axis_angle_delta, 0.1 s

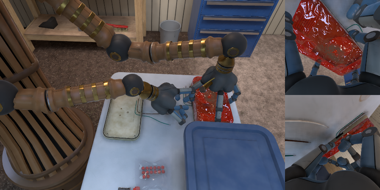R 597 567 29, 42 66 -62, 34 52 79, 15, tips 0 0 179, 34 0 132, 0 34 132, -34 0 132. L 647 675 40, 0 0 -100, -71 -70 0, 140, tips 0 80 179, 140 0 162, 0 -79 179, -140 0 162. Camera 865 117 707, -50 40 -77, 64 77 -2

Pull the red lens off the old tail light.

right position: 0.7 0.7 0.1; rotation: 0.67 0.08 0.74 0.7; gripper: 1.5; thumb: 0.0 0.0 0.0; index: 0.0 0.0 0.0; middle: 0.0 0.0 0.0; ring: 0.0 0.0 0.0
left position: 0.0 0.0 -0.1; rotation: 0.84 -0.54 -0.08 0.2; gripper: 12.5; thumb: 0.0 -2.5 -0.2; index: -0.8 0.0 0.6; middle: 0.0 3.7 -0.5; ring: 0.8 0.0 0.6
